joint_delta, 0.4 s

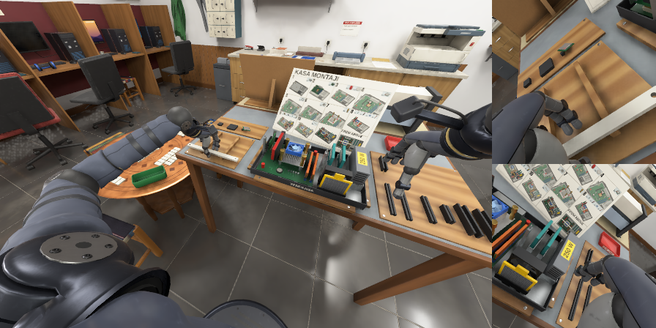R joints 106 47 -80 119 -105 92 -110, 499 -151 996, 0 0 -100, 100 0 0, 96, tips 15 -12 123, 21 106 124, 4 106 125, -13 107 122, -28 104 102. L joints 38 67 -29 104 58 -72 27, 555 407 829, 0 0 -100, -100 -4 0, 36, tips 15 -21 125, 24 -72 126, 6 -72 125, -10 -41 62, -22 -39 58. Torso joints 545. Base. Camera 125 36 1262, 66 32 -68, 44 -90 0

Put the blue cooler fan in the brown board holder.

Rt500500500 L505500501500502495499501t500500500i500500500m500500500r500500503l501500501 B500500500
